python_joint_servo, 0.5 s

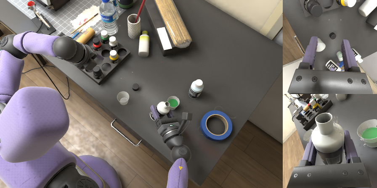R joints 52 67 -55 100 -18 32 -70, 445 -140 82, 49 86 -12, 76 -49 -42, 43. L joints 102 46 -65 118 -100 102 144, 405 120 165, 41 -5 -91, 88 -23 41, 42. Torso joints 202. Camera 160 -294 920, 31 26 -91, 65 -76 0
right.servo_j([0.904, 1.173, -0.967, 1.738, -0.320, 0.558, -1.227])
right.gripper.move(0.043)
left.servo_j([1.783, 0.798, -1.127, 2.057, -1.741, 1.782, 2.518])
left.gripper.move(0.042)
torso.move(0.202)

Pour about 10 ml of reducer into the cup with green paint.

right.servo_j([0.862, 1.144, -0.870, 1.474, -0.364, 0.928, -1.567])
right.gripper.move(0.037)
